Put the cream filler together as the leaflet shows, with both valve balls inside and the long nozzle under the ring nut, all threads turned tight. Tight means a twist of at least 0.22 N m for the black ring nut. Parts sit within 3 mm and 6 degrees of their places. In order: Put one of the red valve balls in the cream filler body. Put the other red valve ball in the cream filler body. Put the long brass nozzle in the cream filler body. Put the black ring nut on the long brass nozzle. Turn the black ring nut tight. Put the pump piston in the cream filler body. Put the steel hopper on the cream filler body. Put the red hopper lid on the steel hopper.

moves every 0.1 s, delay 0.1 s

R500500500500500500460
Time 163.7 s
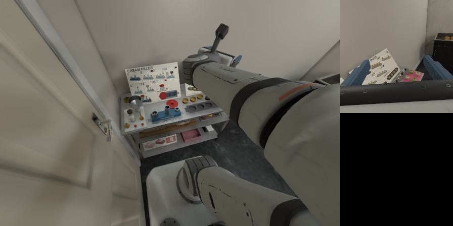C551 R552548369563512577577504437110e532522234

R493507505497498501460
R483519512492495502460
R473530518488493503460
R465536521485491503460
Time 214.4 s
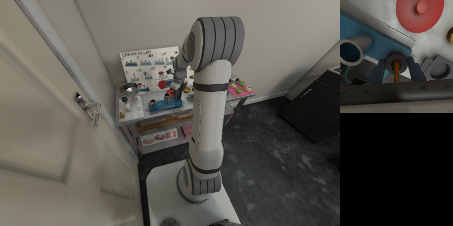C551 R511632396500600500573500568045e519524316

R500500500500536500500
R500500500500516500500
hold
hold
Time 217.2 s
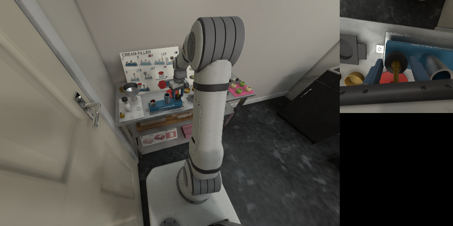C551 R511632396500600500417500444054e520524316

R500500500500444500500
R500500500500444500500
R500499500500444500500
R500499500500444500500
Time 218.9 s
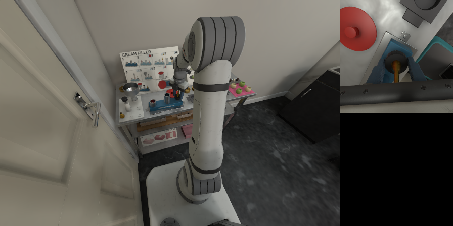C551 R511632396500600500577500436045e520524316

R500500500500501500491
R500500500500517500500
R500500500500537500500
R500500500500548500500
R500500500500550500500
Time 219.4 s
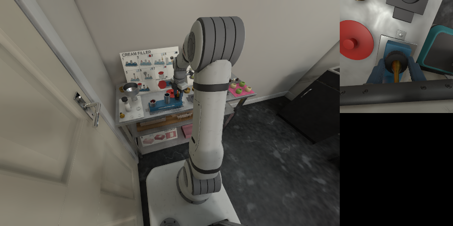C551 R511632396500600500551500414045e519524316

R500500500500551500500
R500500500500551500500
R500500500500551500500
R500500500500551500500
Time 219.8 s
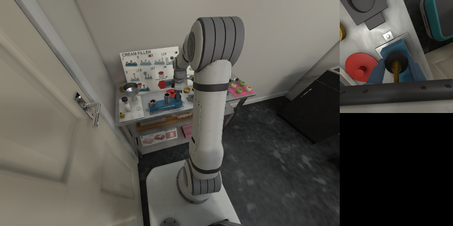C551 R511632396500600500480500402045e519524316

R500500500500545500500
R500500500500537500500
R500500500500530500500
R500500500500525500500
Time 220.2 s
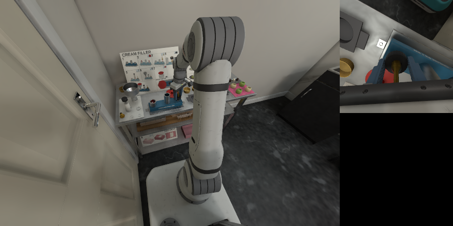C551 R511632396500600500429500430046e519524317

R500500499500519500500
R500500499500514500500
R500500499500509500500
hold
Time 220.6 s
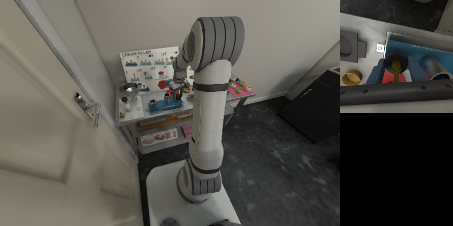C551 R511632396500600500414500449045e519524316

hold
R500500500500501500513
hold
hold
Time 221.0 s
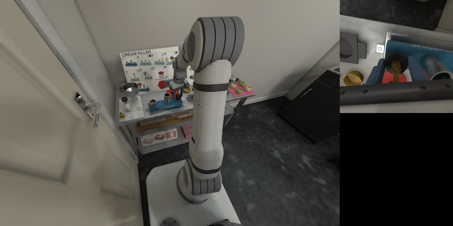C551 R511632396500600500413500450051e519524316

hold
R500498500
R500487500501492500500
R499473500503482499500
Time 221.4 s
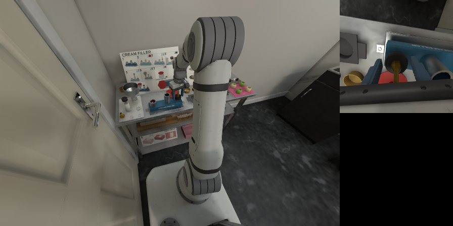C551 R511632396500600500413500450058e519524316

R495464499504474498500
R490462498505470498500
R484466498505467498500
R479471495505467498500
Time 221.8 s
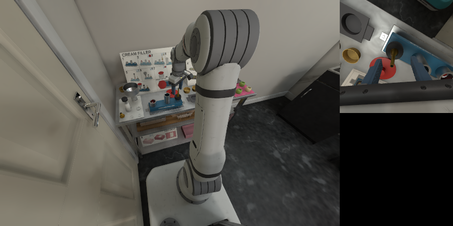C551 R508617395501600507439506421058e519520308

R472479494505467498500
R465486492506467498500
R458493490506467498500
R454498488505467498500
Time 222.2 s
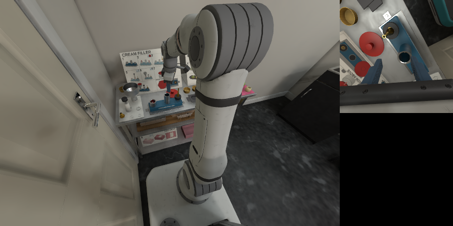C551 R495609393499599515483515403058e518518300

R451502487505467498500
R449503487505467498500
R452503487505467497500
R458503489506467495500
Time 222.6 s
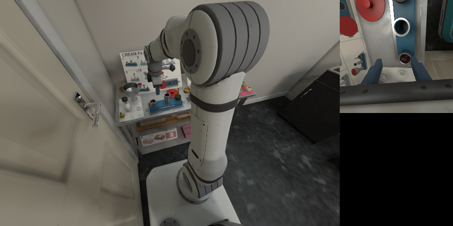C551 R475609388495598521531522407058e514517296

R464503491507468493500
R467502492507469492500
R468502493508469492500
R468502493508469492500
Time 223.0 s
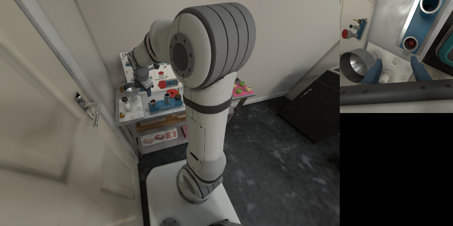C551 R459611384494596528571524434058e510517295

R468502492508469491500
R468502492508469491500
R468502492508468491500
R468502492508468492500
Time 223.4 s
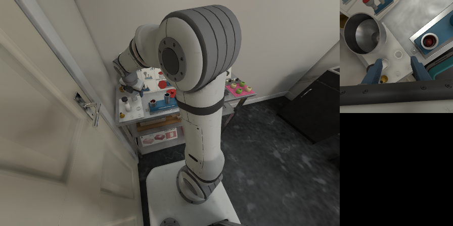C551 R446612381492593536595517475058e506518295

R468502492507469492500
R469501492507471492500
R473501494507475493500
R480501495505481495500
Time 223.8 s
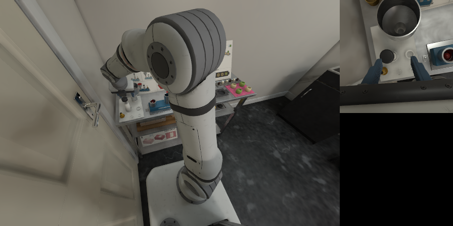C551 R432612377487590541598505520058e501519295

R489501497503489497500
hold
hold
hold
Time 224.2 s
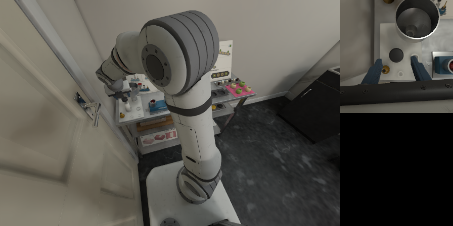C551 R428613377485589543594500534058e499519295

hold
R498511505
R496521509499499500500
R496525511
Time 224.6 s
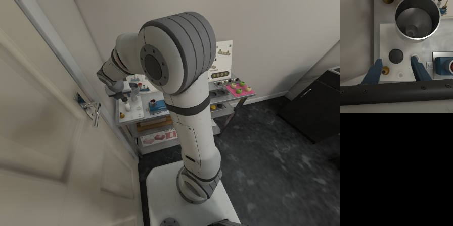C551 R428616378485589542594500534058e498520296

R497520509
R498514506
R498509504
R499504502
